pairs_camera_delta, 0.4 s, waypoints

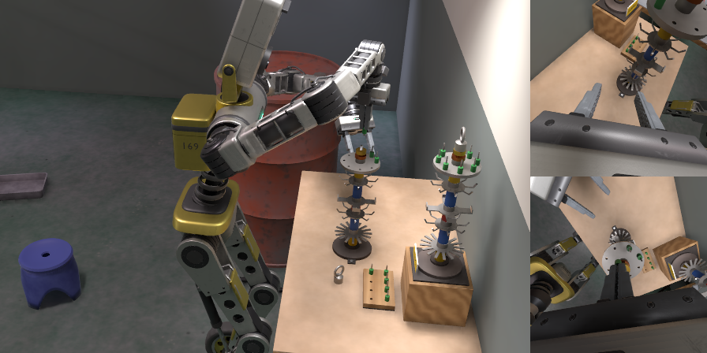R 278 -146 1793, 0 86 51, 92 20 -33, 2. L 298 -71 1981, 19 95 -25, -97 13 -23, 56. Base. Camera 1205, 1 -86 -52

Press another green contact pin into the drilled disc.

R: position x=-5 y=+27 z=+25 rotation rx=+0.5 ry=+0.2 rz=+0.3 grip=-2 | L: position x=+0 y=+0 z=-1 rotation rx=+0.0 ry=+0.3 rz=+0.2 | base forward=+0 left=+0 turn_left=+0.0
